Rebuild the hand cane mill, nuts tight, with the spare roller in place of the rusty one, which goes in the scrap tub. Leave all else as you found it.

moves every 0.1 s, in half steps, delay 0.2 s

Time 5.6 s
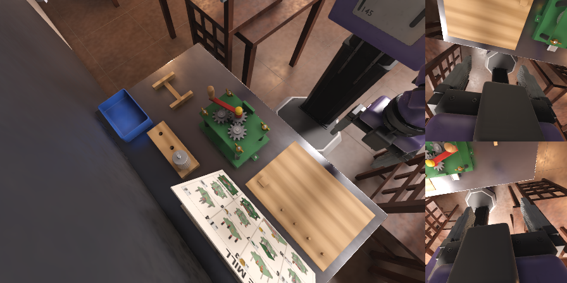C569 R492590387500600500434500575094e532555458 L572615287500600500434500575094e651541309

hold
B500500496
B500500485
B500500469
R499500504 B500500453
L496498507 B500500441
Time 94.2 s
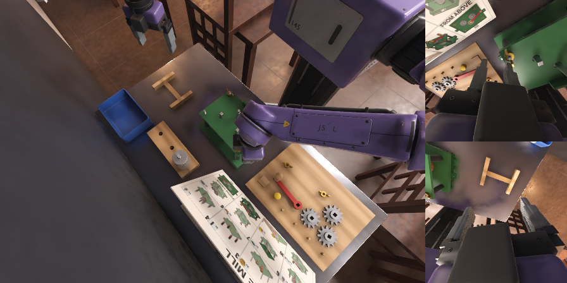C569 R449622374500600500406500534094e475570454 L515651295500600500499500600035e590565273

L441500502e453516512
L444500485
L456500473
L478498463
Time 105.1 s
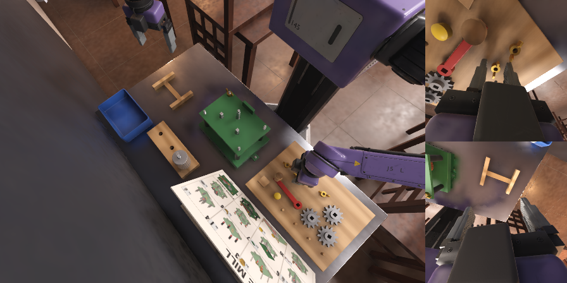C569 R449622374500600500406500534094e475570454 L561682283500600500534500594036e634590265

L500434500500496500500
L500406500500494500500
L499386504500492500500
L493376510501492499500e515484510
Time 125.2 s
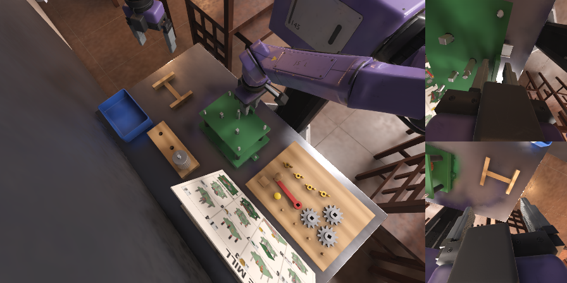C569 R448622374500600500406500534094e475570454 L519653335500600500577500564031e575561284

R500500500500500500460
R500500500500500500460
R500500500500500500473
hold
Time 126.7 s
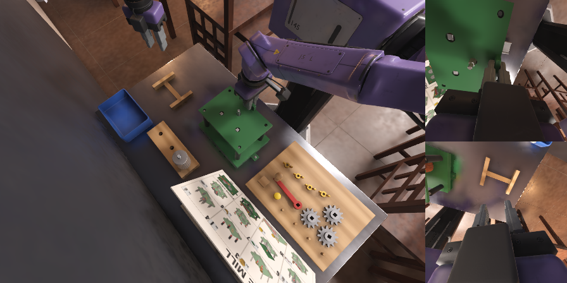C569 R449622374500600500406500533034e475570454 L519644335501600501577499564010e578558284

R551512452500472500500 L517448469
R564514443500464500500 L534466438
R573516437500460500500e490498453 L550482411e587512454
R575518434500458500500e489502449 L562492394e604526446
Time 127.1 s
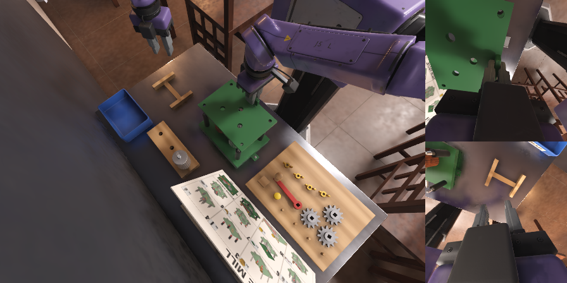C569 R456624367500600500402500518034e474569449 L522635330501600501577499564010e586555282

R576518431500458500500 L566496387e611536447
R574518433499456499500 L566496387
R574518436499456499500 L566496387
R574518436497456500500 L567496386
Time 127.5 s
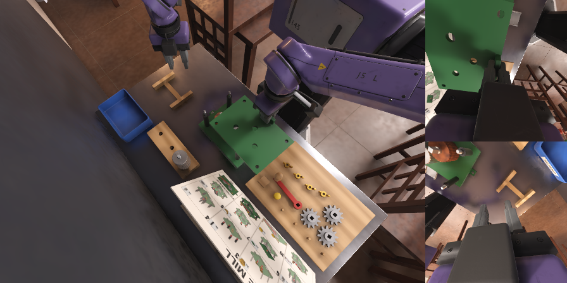C569 R469627355500600501400500493034e472569439 L532634311500600501577499564010e604561272

R574518436499458501500e499504431 L567496389e613560478
R570516440500458500500e499510434 L565496392
R561514445499458499500 L560496399
R550514454499458499500 L547496417
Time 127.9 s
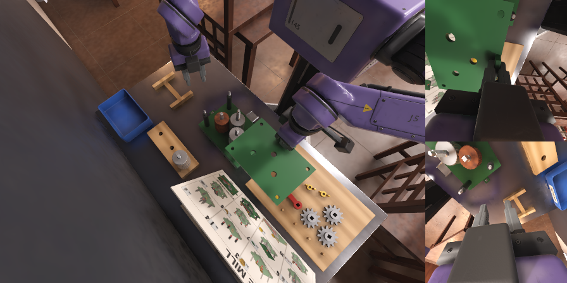C569 R481630344500600501405500468034e472569427 L544634292500600501577499564010e623570268

R544516459499460499500 L534494441
R548526455499464499500 L517494469
R556536448497468500500e508522434 L507494487
R550538451499476501500e508526439
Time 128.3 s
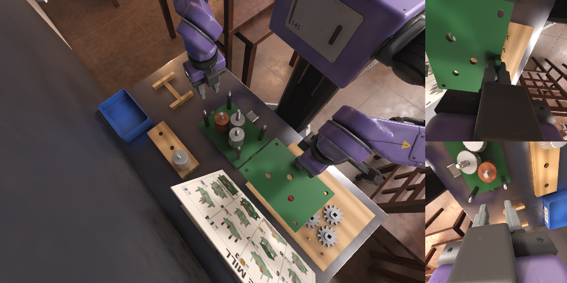C569 R489633336500600501416501446034e473571417 L551635280501600501577499564010e633577267

R537532464499482501500e506522455
R520520480
L499494501496498504500
hold
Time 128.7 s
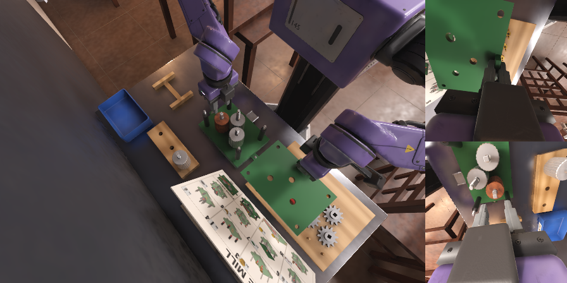C569 R496639328500600500423500436034e474574409 L551635279501600501577499564010e633577267

hold
hold
hold
R500514503
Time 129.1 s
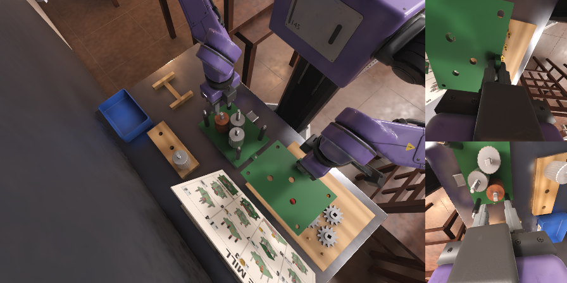C569 R497639328500600500423500436034e474574408 L551635280500600500576500565010e634578267

R499532504
R500550506501502499500
R499558504
R500556503
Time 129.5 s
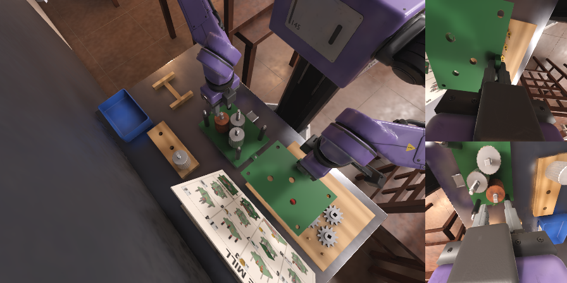C569 R496644328500600500423500436034e473576408 L551635279500600500576500565010e634578267

R500546503e492530500
R501530501e494522500
hold
hold
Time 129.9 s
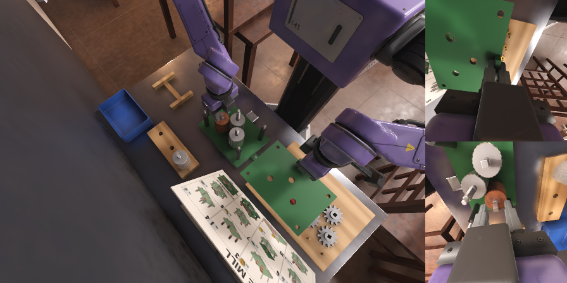C569 R496652329500600501423501436034e472581407 L551635279500600500576500565010e634578267

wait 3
R500498503
hold
R501498504
hold
hold
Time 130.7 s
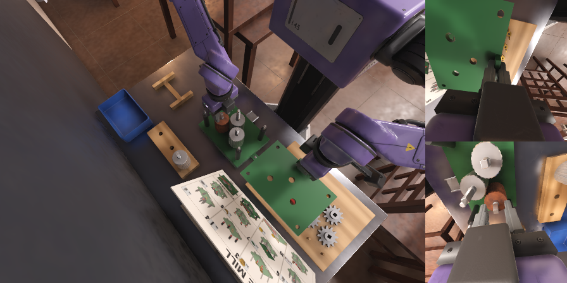C569 R496653329500600501423501436034e472581407 L551635279500600500576500565010e634578267

hold
R499500501500500500466
hold
hold
hold
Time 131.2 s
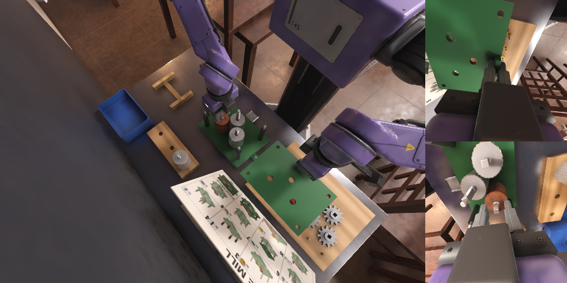C569 R496653329500600501423501436009e472581407 L551635279500600500576500565010e634578267

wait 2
R501496501
R501482501
R501464501
R501434501
R501412501e507460513
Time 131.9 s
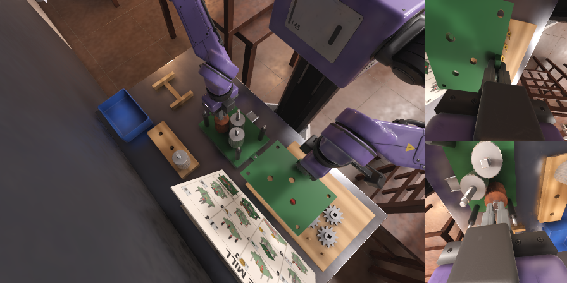C569 R496652329500600501423501436009e472580407 L550635279500600500576500565010e634578268

R503394503e508458514
R503392503e511456514
R501394501e514456511
R500400500e517454511
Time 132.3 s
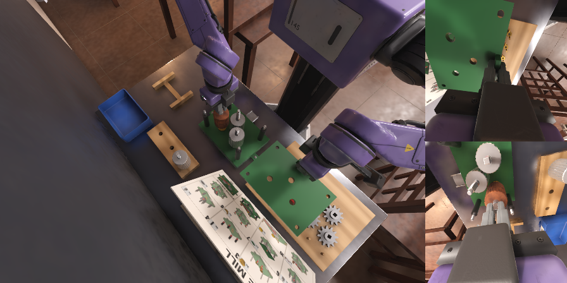C569 R496639329501600502423501437009e474573409 L550635279500600500576500565010e634578267

R491404503e515458513
R476414507497500503500e511464520
R439438518497500508500
R404464528497500511500
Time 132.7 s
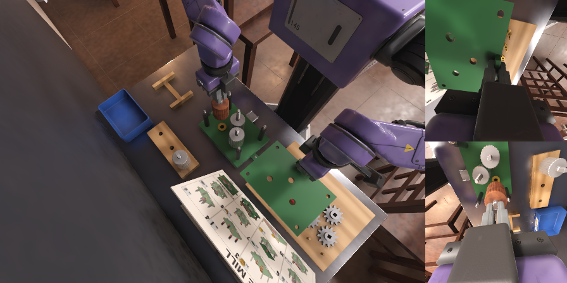C569 R495624329501600502423501436009e476567411 L550635279500600500576500565010e634578267

R375482536498500516500
R367490539498500516500e480518545
R367490539500502517500
R370490539501502516500 L503494503
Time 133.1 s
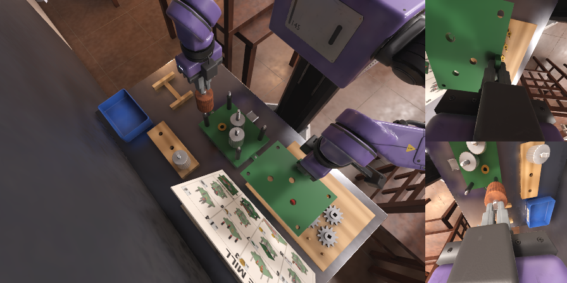C569 R479619333494600500423495436009e474567418 L550635279500600500576500565010e634578267

R370490539500502517500
R367488539500500517500e486524528
R367490539500500517500
R367490539501500516500
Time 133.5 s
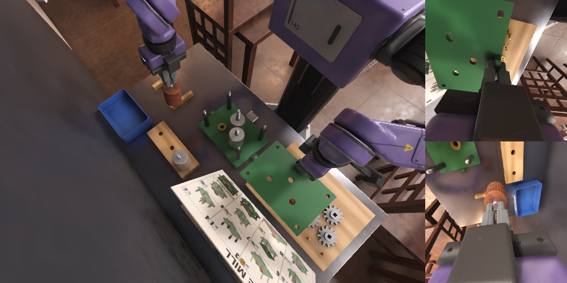C569 R456619339485599501423488437009e472571424 L550635279500600500576500565010e634578267

R370490539500500517500
R370490539498500518500
R371496537500502523500e491528506
R374510537500502525500e489534503
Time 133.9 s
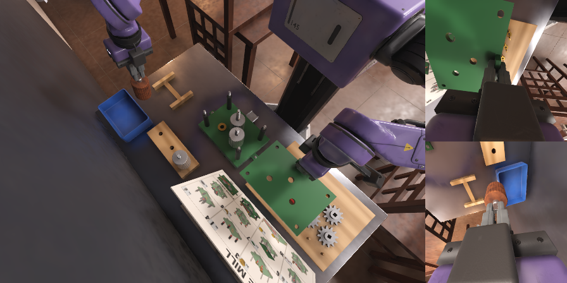C569 R432619346476597501425482437009e470575426 L550635279500600500576500565010e634578267

R389538533501502524500e489540503
R409566528500500520500
R440590519501500516500
R469598511500500514500
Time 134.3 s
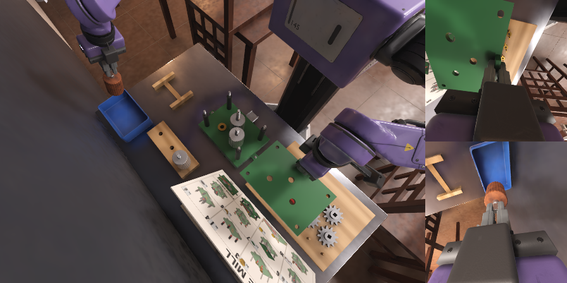C569 R410624352464593501427472438009e468582426 L550635279500600500576500565010e634578267

R490582504500500511500
R501558501499500510500
R506526500
R507506499500500506500
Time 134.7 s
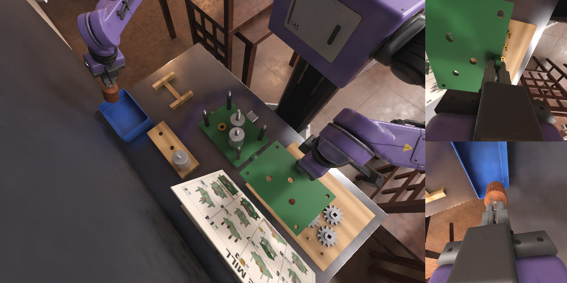C569 R403641354458591502429468438009e466588427 L550635279500600500576500565010e634578267

hold
hold
hold
R504488501499500504500
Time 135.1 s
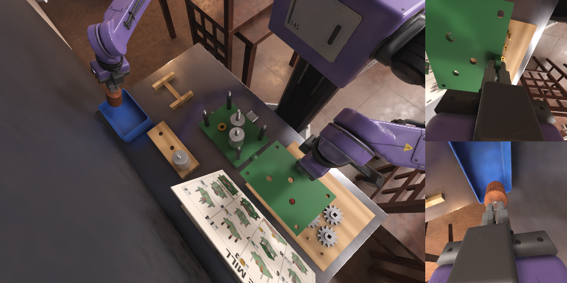C569 R404645353457590502429467438009e466588427 L550635279500600500576500565010e634578267

hold
R506488503500500506500
hold
hold
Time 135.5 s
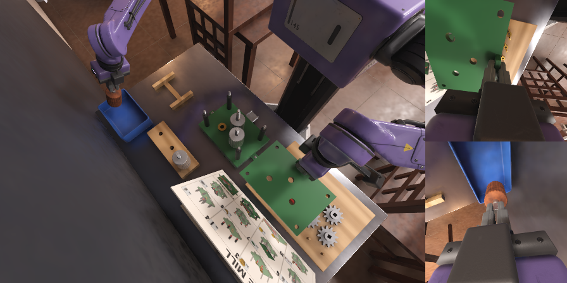C569 R404644353456590501429466438009e466588427 L550635279500600500576500565010e634578267

hold
hold
hold
R506486503
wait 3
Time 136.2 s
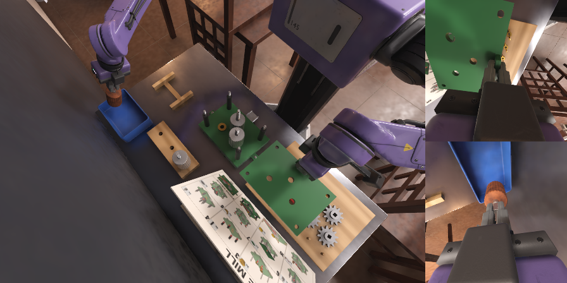C569 R404644353456590502429466438009e466588428 L550635279500600500576500565010e634578267

R504506501499500504500e497514503
R506526503e496518501
R507552504e494528500
R508564503
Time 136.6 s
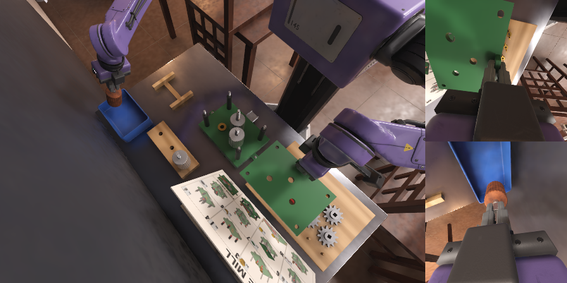C569 R404646353455589501430466438009e466590428 L550635279500600500576500565010e634578267

R513558496
R517544486
R526528469
R534522455
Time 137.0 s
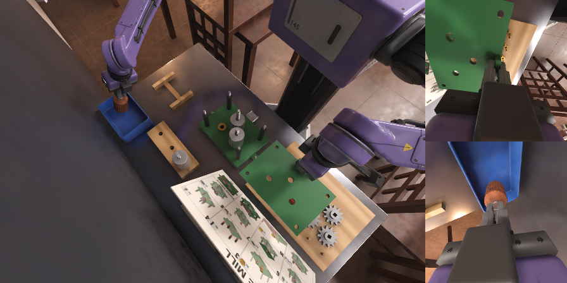C569 R405658353455590501429466438009e466594427 L550635280500600500576500565010e634578267

R537528444500500503500
R530538442
R517544449
R505548462e509532458
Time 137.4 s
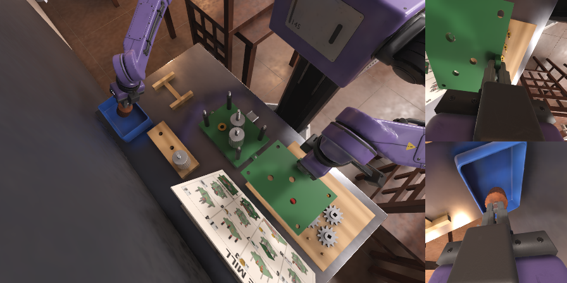C569 R410662344453588502430464438008e467595419 L551635280500600500576500565010e634577267

R495552474
R487554487
R482552496
R483546500
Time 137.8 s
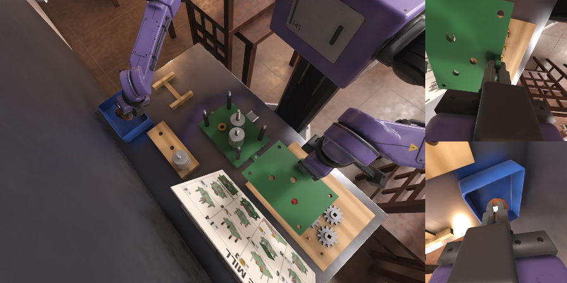C569 R411668337452588502431464438009e468600412 L552635279500600500576500565010e634578268

R490530501
hold
hold
hold
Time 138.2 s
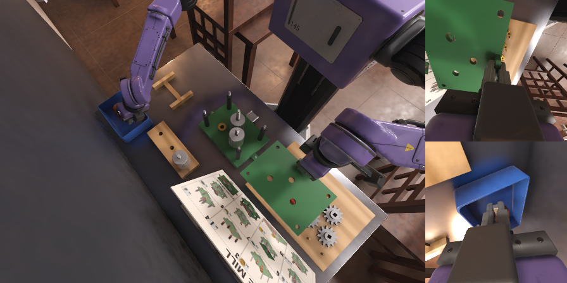C569 R409674336453588502431464438009e469602409 L551635279500600500576500565010e634578268

hold
R500494503500500503500
hold
hold
hold
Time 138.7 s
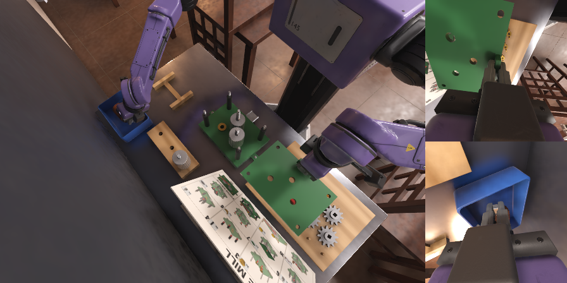C569 R409674336452588502431463438009e469602409 L551635279500600500576500565010e634578268

R504492501500500503500
hold
hold
hold
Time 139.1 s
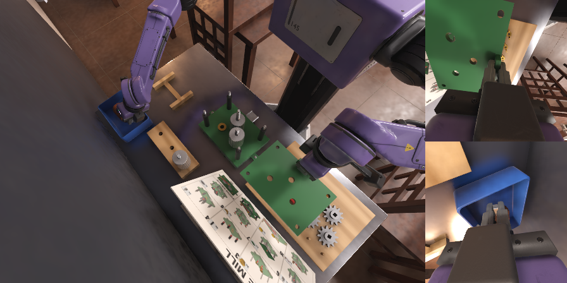C569 R409674336452588501431463438009e469602409 L550635279500600500576500565010e634578268

R504490501500500503500
hold
hold
hold
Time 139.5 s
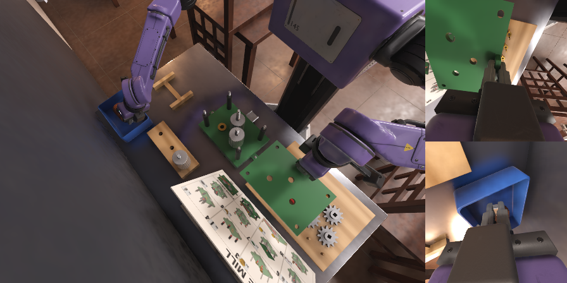C569 R409674336452588501431463438009e469602410 L550635279500600500576500565010e634578268

hold
R501498501500500500527
hold
hold
hold
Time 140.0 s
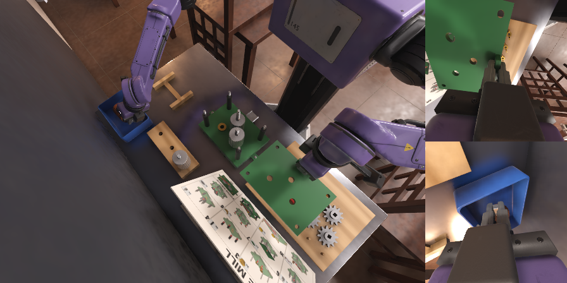C569 R409673336452588501431463438036e469602409 L551635280500600500576500565010e634578268

R500502503500502497500
R497496506497508491500
R496480507496516490500
R499452507490526490500
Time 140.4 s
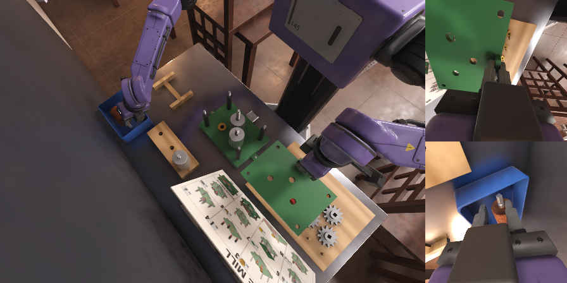C569 R409673336453588501429464439036e469602409 L551635280500600500576500565010e634578268

R503426503489534491500
R506406500486540491500
R513400496485542490500e503460492
R521402487485542490500e507464490
